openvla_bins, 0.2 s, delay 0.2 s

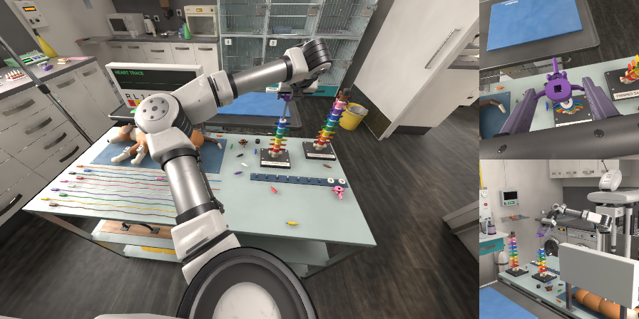R 183 -237 595, 5 -2 100, 100 5 -5, 63. Base. Camera 607, 0 -69 -72

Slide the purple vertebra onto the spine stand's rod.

128 143 144 128 128 128 123 128 128 128
